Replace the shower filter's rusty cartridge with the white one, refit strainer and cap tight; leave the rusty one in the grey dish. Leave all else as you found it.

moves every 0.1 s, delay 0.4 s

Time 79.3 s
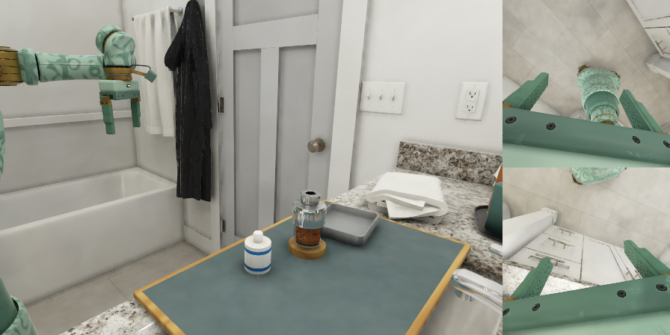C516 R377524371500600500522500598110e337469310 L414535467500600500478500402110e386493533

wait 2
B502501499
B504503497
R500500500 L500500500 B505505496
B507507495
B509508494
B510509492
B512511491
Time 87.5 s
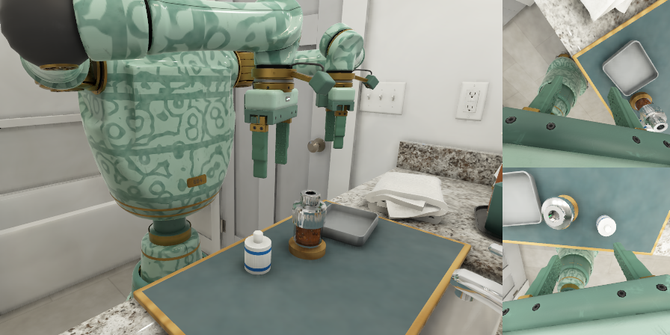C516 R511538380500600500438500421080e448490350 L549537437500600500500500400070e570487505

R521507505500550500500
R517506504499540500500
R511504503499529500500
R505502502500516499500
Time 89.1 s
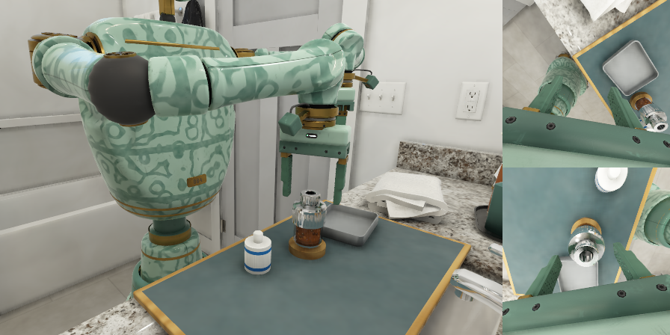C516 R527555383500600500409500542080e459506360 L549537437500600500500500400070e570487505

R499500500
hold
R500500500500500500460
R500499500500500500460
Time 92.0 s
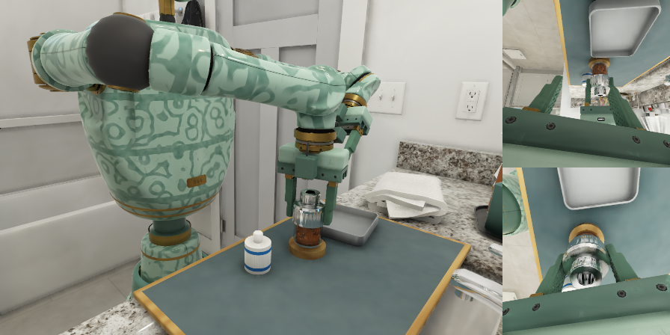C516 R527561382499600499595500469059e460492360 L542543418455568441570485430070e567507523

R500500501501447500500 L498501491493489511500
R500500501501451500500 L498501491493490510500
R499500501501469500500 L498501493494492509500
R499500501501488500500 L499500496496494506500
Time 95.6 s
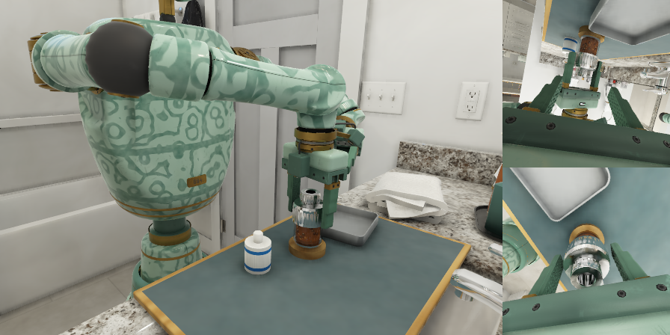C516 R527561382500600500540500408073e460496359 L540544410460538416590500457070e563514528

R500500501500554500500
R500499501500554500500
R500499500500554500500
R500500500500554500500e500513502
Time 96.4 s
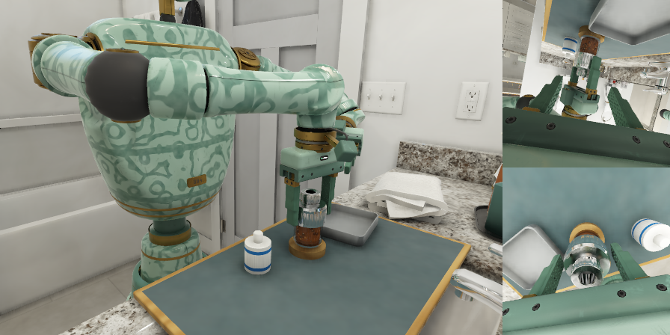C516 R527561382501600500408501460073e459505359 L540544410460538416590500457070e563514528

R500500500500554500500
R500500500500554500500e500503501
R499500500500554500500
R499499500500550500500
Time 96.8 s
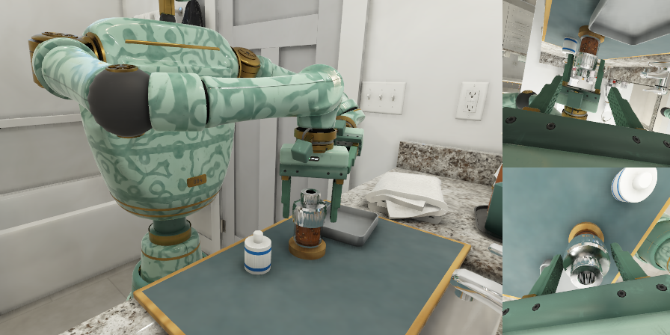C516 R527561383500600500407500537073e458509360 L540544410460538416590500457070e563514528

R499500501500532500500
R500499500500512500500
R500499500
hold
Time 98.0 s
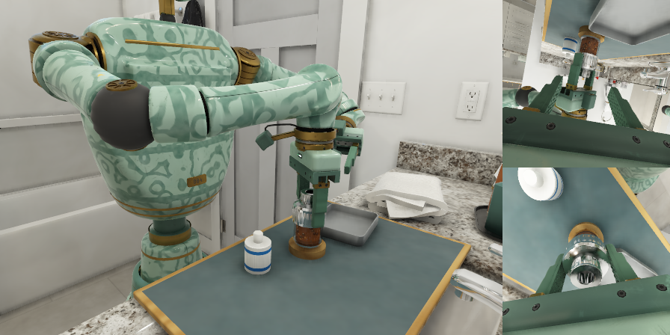C516 R527561383500600500479500598058e458513361 L540544410460538416590500457070e563514528

R500500500500445500500
R500500500499444500500
R500500500499444500500
R500500500500445500500
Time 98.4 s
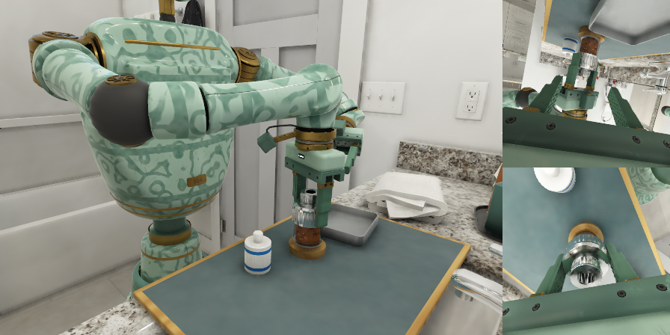C516 R527561383500600500441500581058e458509360 L540544410460538416590500457070e563514528

R500500500500445500500
R500500500500444499500
R500500500500444499500
R500500500500444499500
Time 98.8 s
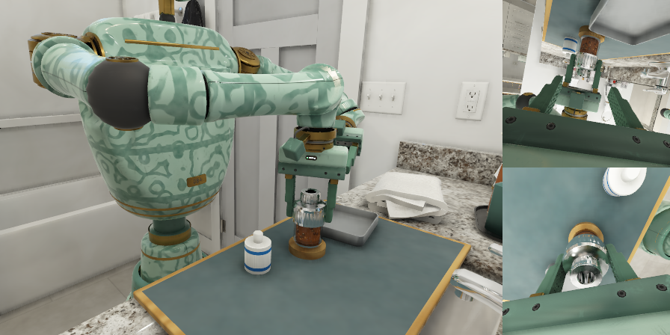C516 R527561383500600500403500523058e459505359 L540544410460538416590500457070e563514528

R501500500500444499500
R501500500500444499500
R501500500500445499500
R501500501500445499500
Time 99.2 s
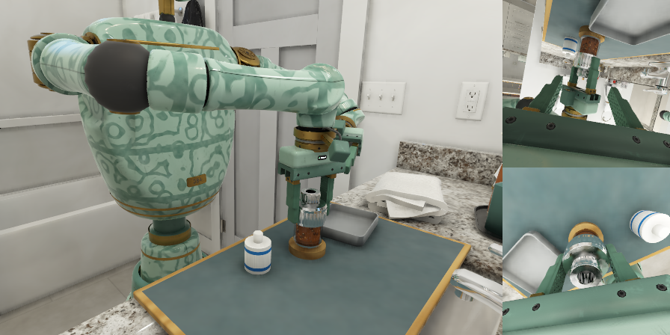C516 R527561383500600500422500437058e459498359 L540544410460538416590500457070e563514528

R501500501500444499500
R501500501501444500500
R501500501501444500500
R500501501501444499500e501497500
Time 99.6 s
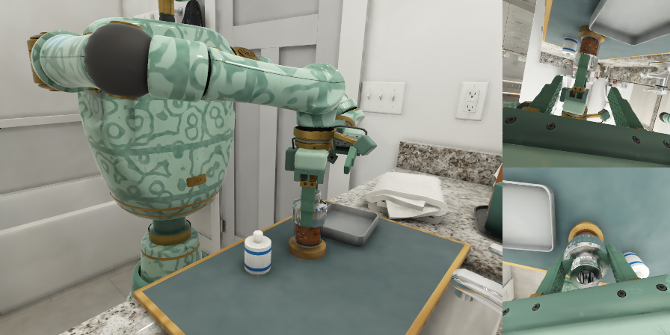C516 R527561382500600500491500400058e460494359 L540544410460538416590500457070e563514528

R500501502501444499500
R500501502501444500500
R500501502501445500500
R500501502501444500500
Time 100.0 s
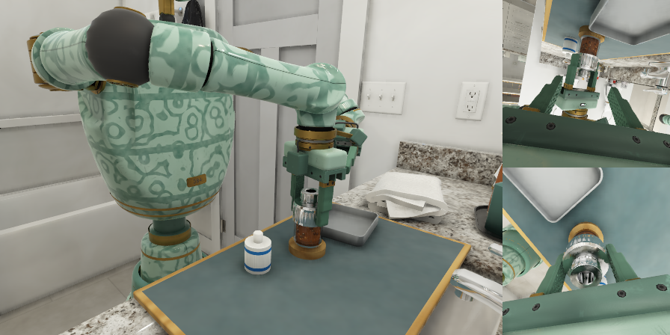C516 R527561382500600499567500425058e460490360 L540544410460538416590500457070e563514528

R500501502501448500500
R499501502501467501500
R499501502501487501500
hold
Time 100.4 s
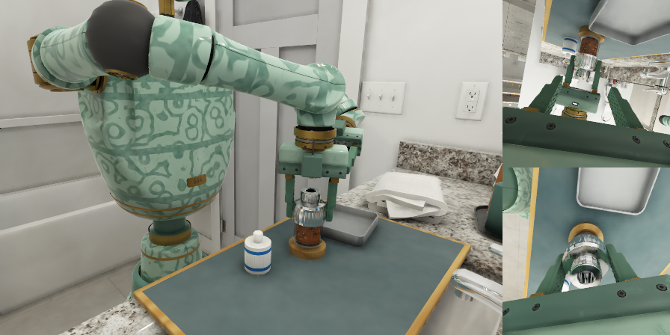C516 R527560382500600499600500496058e461488360 L540544410460538416590500457070e563514528

hold
R499501502501501500515
hold
hold
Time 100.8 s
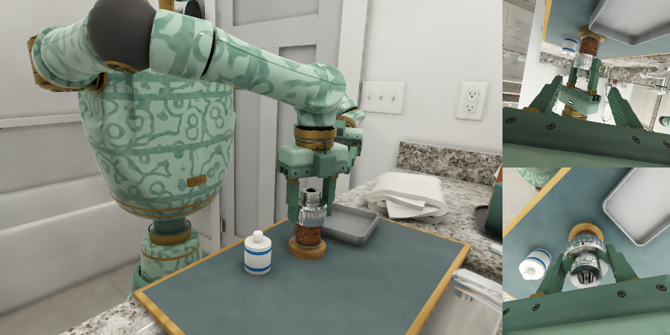C516 R527560382500600499593500536058e461487360 L540544410460538416590500457070e563514528

R499499500500500501500
R499499500500503501500
R500499501500522500500
R500500501500543500500
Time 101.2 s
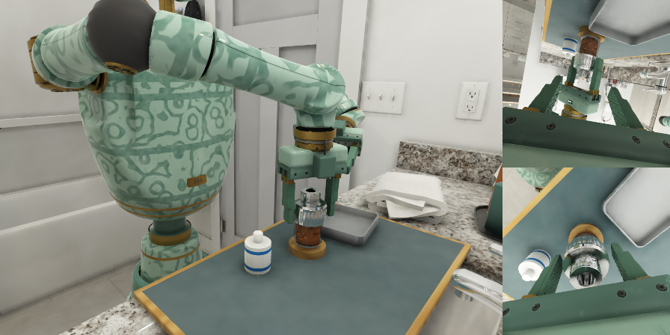C516 R527561382501600500593500536073e461487360 L540544410460538416590500457070e563514528

R500500500500554500500e499509498
R500499500500556500500
R499500500499556500500
R499499500499555500500
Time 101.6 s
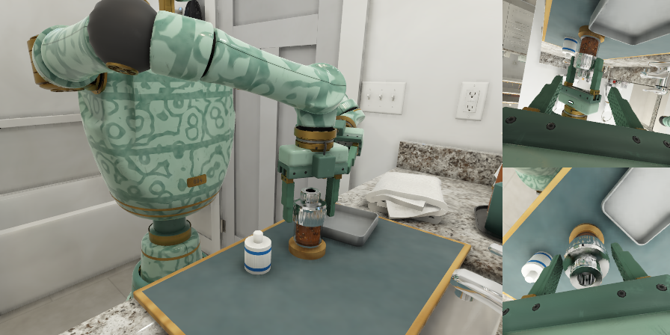C516 R527561383500600500599500515073e461488360 L540544410460538416590500457070e563514528

R500500500500555500500
R500500501500555500500
R500500500500556500500
R500499500500556500500
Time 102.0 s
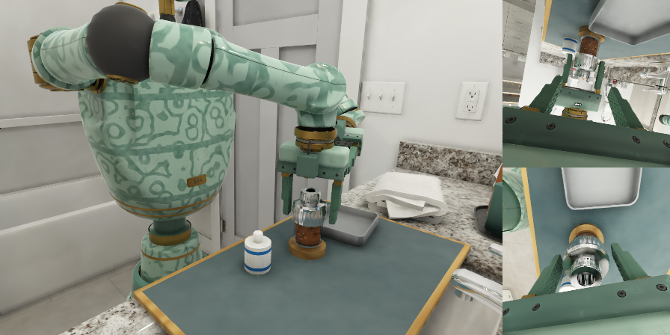C516 R527561382500600500579500439073e460491360 L540544410460538416590500457070e563514528

R499499500500555500500e498511498
R499499500499555500500
R499500500499556500500
R500500501500556500500
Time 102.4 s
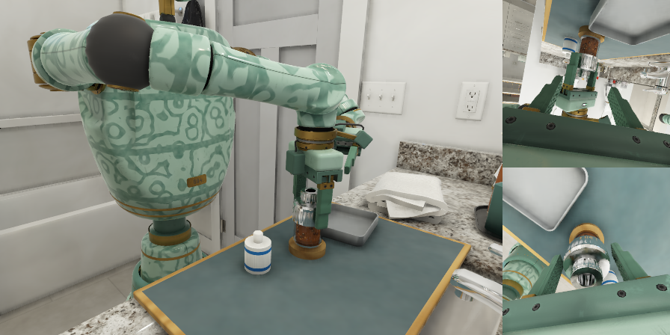C516 R527561382500600500510500401073e460494359 L540544410460538416590500457070e563514528

R500500501500555500500
R500499500500556500500
R500499500500556500500
R500500501500555500500
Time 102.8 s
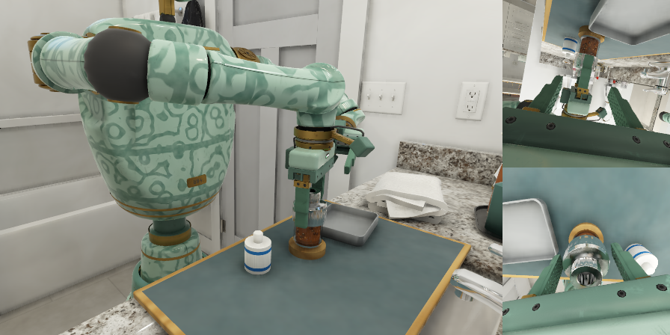C516 R527561382500600500443500418073e459497359 L540544410460538416590500457070e563514528

R500500501500555500500
R499500500500555501500e499514502
R499499500500555500500
R499499500500556500500
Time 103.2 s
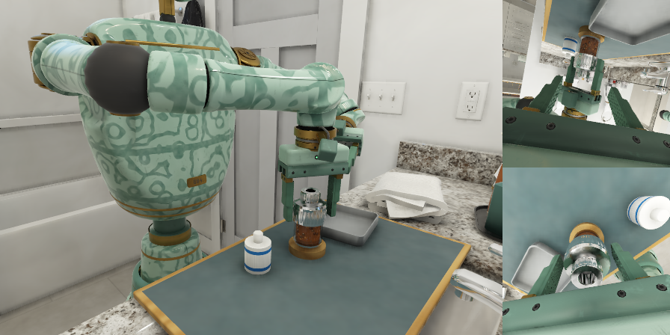C516 R527561382500600500400500495073e459502359 L540544410460538416590500457070e563514528

R500500500500556500500
R500500500500552500500
R500500501500533500500
R499499501500512500500
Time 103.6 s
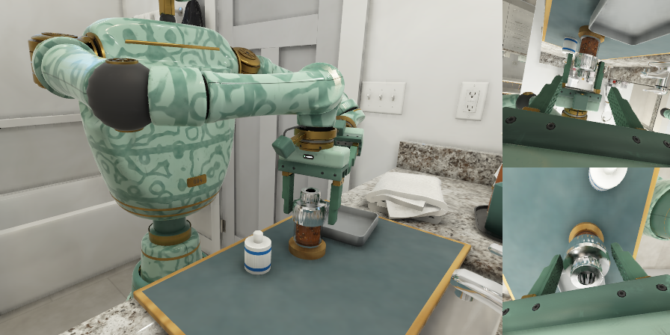C516 R527561383500600500427500569073e458508359 L540544410460538416590500457070e563514528

R499499500
hold
R500500500500500500460
R500500500500500500460
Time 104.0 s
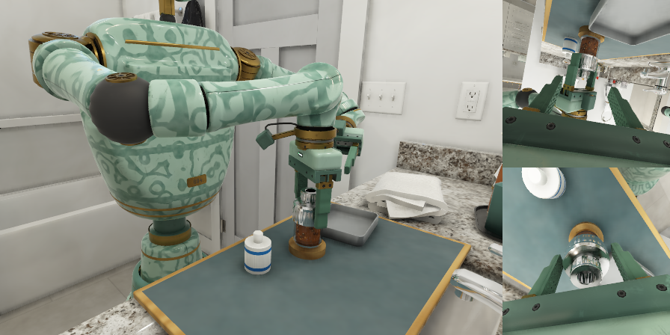C516 R527561383500600500479500598073e458511360 L540544410460538416590500457070e563514528

R500500500500500500460
R500500500500500500490
R500500500500496500490
R500500500500477500490
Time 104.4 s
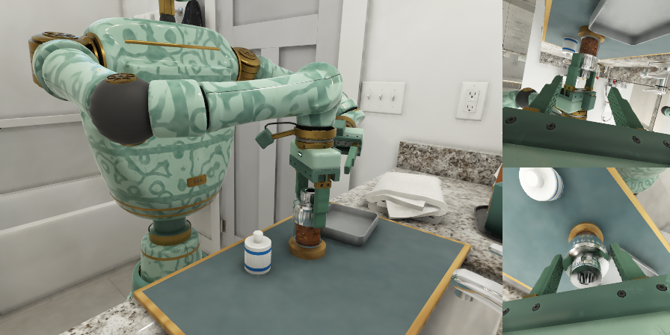C516 R527561382500600500479500598058e458511360 L540544410460538416590500457070e563514528

R499500500500457500500
R499500500500446500500
R500500500500445500500
R500500500500445500500
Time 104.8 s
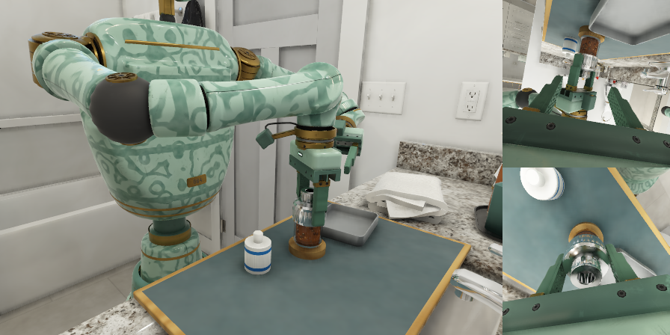C516 R527561382500600500467500594058e459510360 L540544410460538416590500457070e563514528

R500500500500445500500
R500500500500444500500
R500500500500444499500
R500500500500444499500e500493499
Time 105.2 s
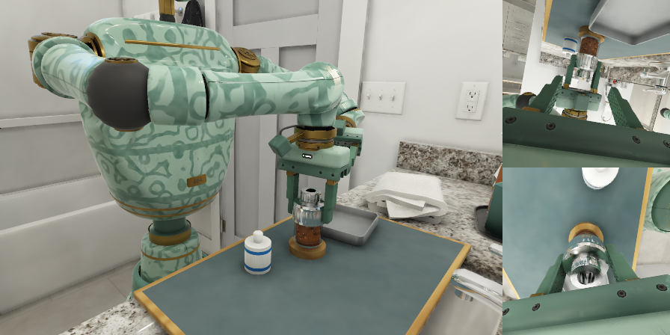C516 R527561383500600500410500543058e459504359 L540544410460538416590500457070e563514528

R500500500500444499500
R500500500500444499500
R500500500500444499500
R501500500500445499500
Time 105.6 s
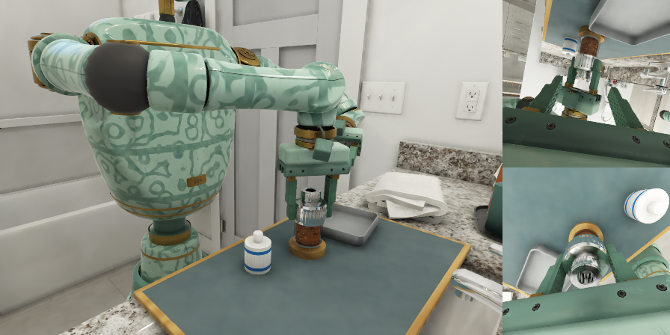C516 R527560383500600500407500463058e459500359 L540544410460538416590500457070e563514528

R501500500500445500500
R501500501500444499500
R500500501500444499500
R500501501501444499500
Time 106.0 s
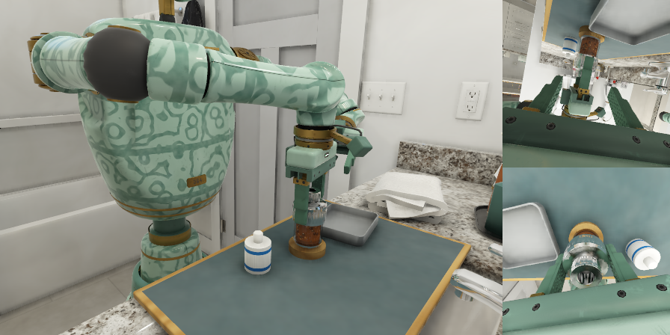C516 R527560382500600500453500412058e459496359 L540544410460538416590500457070e563514528

R500501501501445500500
R500501501501445500500
R500501501501444500500
R500501502501444500500
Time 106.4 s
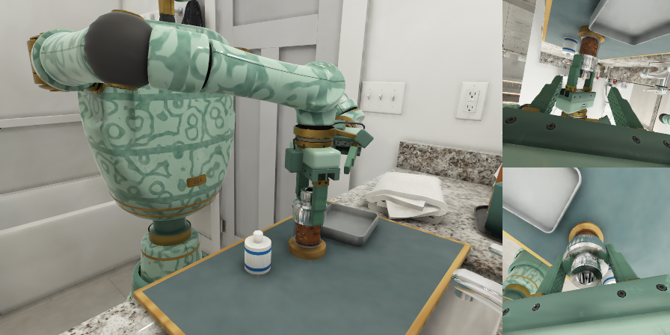C516 R527560382500600500541500409058e460491359 L540544410460538416590500457070e563514528

R500501502501445500500
R500501502501445500500e501499501
R499501502501448500500
R499501502501466500500
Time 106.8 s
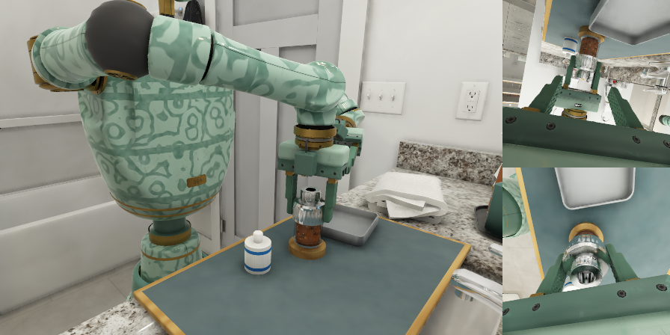C516 R527560382500600499594500467058e460488360 L540544410460538416590500457070e563514528

hold
hold
hold
R499501502500500501515
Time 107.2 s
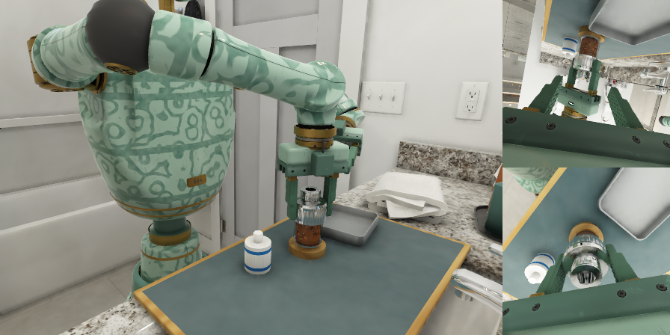C516 R527560382501600500595500531058e460487360 L540544410460538416590500457070e563514528

hold
hold
hold
R500499500501513500500
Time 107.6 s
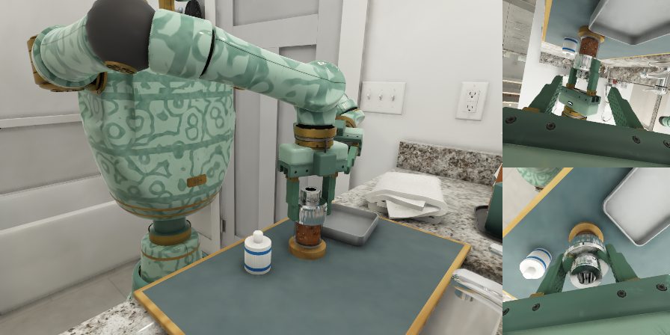C516 R527560382500600499593500536073e461487360 L540544410460538416590500457070e563514528

R500499500500534500500
R500500500500549500500
R499500500500555500500
R499499500499556500500
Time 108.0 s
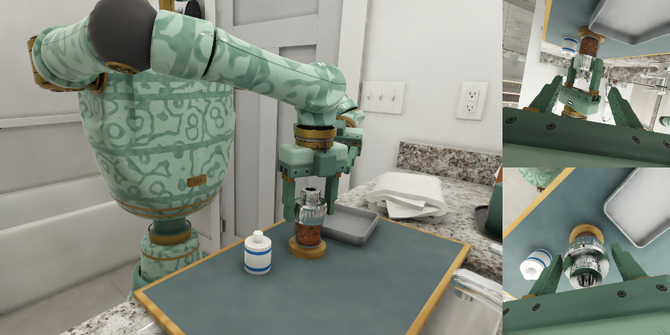C516 R527560383500600500595500530073e461487361 L540544410460538416590500457070e563514528

R500499500499555500500
R500499501500555500500
R500500500500556500500e497511497
R499500500499556500500
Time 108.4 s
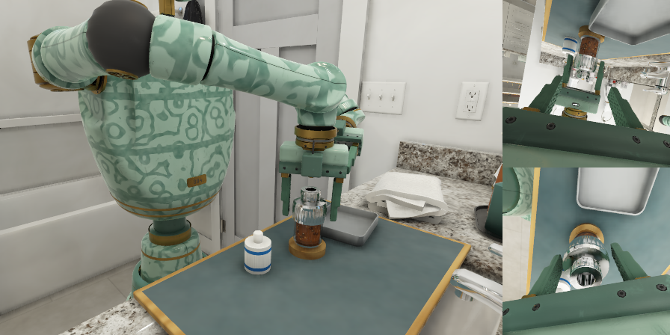C516 R527560382500600500590500456073e460489360 L540544410460538416590500457070e563514528

R499500500499556500500
R500499500500556500500
R500500501500555500500
R500500500500555500500
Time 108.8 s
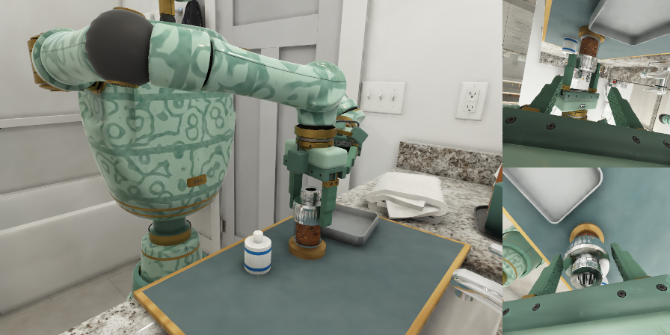C516 R527560382500600500530500405073e460493359 L540544410460538416590500457070e563514528

R500499500499556500500
R499499500499556500500
R499499501500555500500
R500500500500555500500
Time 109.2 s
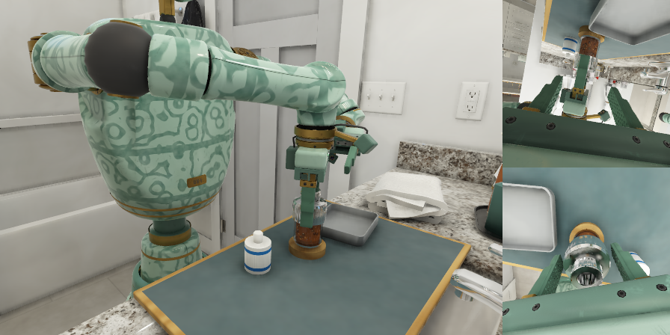C516 R527560383500600500452500412073e459496359 L540544410460538416590500457070e563514528

R500500500500556500500e499513501
R500500501500556500500
R499500501500555500500
R500499500500555500500
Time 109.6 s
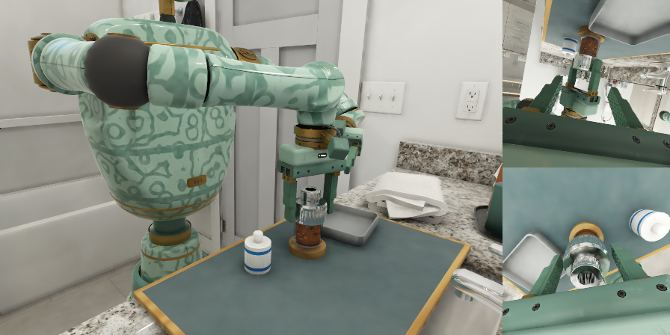C516 R527560382500600500403500475073e459499359 L540544410460538416590500457070e563514528

R500499500500555500500
R500499500500556500500
R499500501500556500500
R500500500500543500500
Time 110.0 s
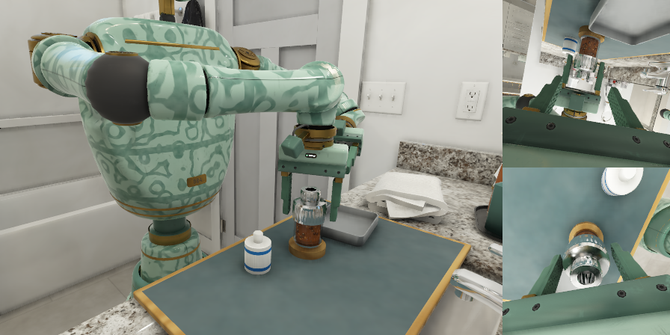C516 R527560383500600500410500544073e459503359 L540544410460538416590500457070e563514528

R500500500500522500500
hold
hold
hold
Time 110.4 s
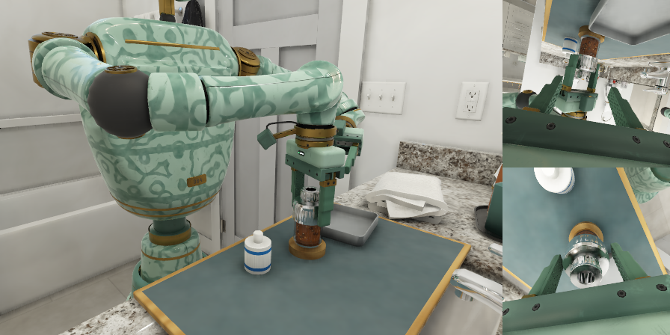C516 R527560383500600500474500596073e458509360 L540544410460538416590500457070e563514528

R499499500500499500460
R499499500500500500460
R499500500500500500460
R499500500500500500490
R499500501500488500490
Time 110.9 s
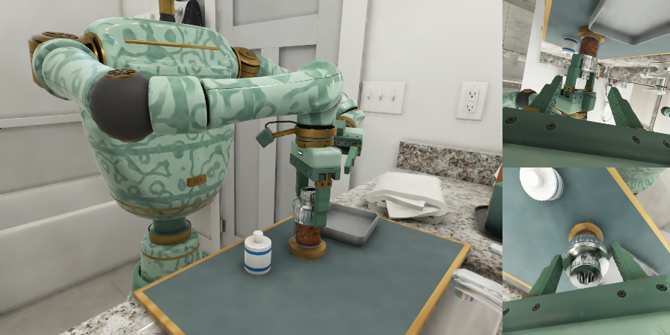C516 R527560382500600500479500598073e458509360 L540544410460538416590500457070e563514528

R500500501500466500490
R499500500500450500500
R499500500500445500500e501491498
R499500500500445500500
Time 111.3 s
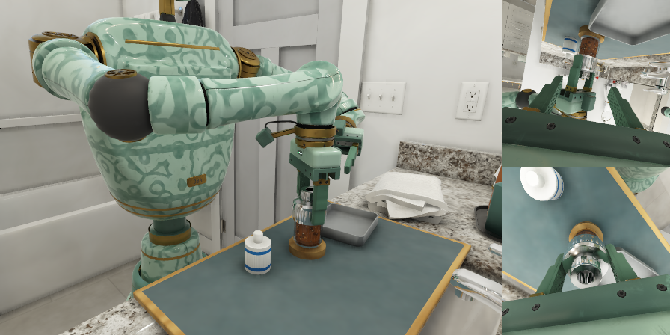C516 R527560382500600500477500597059e458509360 L540544410460538416590500457070e563514528

R500500500500444500500
R500500500500444500500
R500500500499444500500
R500500500499445500500
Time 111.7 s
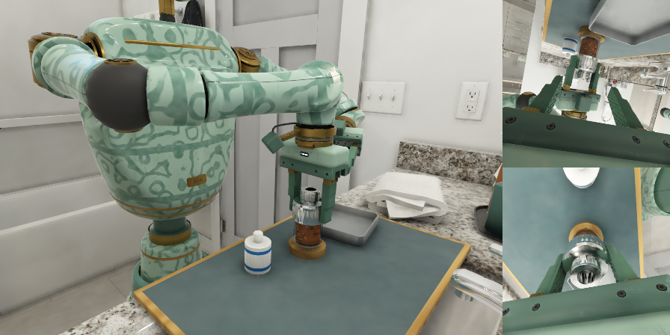C516 R527560383500600500420500560059e459505359 L540544410460538416590500457070e563514528

R500500500500445500500
R500500500500444499500
R500500500500444499500
R500500500500445500500
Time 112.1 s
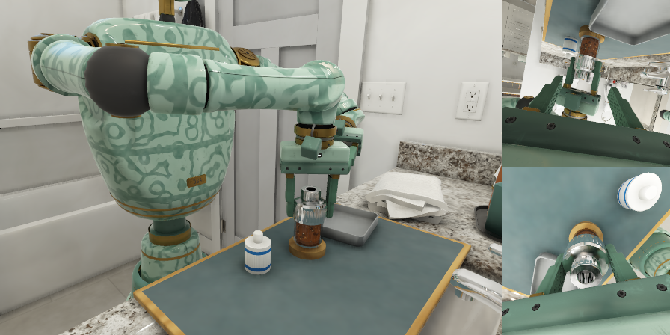C516 R527560383500600500402500483059e459499359 L540544410460538416590500457070e563514528

R501500500500444500500
R501501500500444499500
R500501500501445499500e501497500
R501501501501445499500
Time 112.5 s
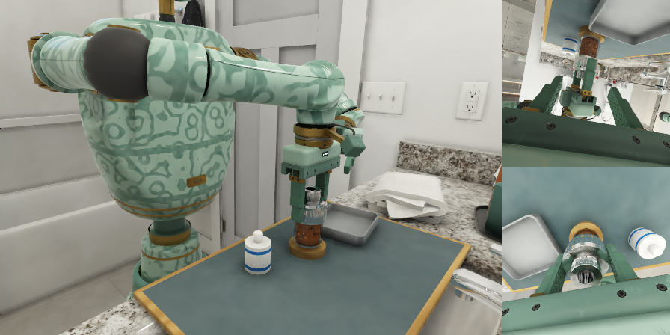C516 R527560383500600500444500417059e460495359 L540544410460538416590500457070e563514528

R501501501501444500500
R501501501501444500500
R500501501501444499500
R500501502501444499500
